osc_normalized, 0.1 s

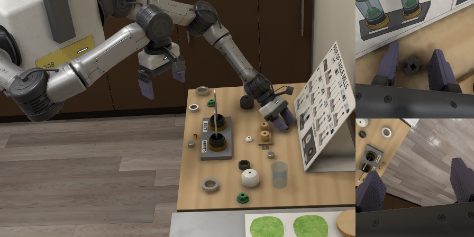R 524 34 1364, 0 0 -100, 0 -100 0, 94. L 429 629 862, 70 12 -71, 16 -99 0, 43. Base. Camera 1549 -705 2127, -66 49 -57, 66 75 -11

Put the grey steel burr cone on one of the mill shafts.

[0.000, 0.000, 0.000, 0.000, 0.000, 0.000, -1.00, 0.000, 0.000, 0.000, 0.000, 0.000, 0.000, 0.70, 0.000, 0.000, 0.000]
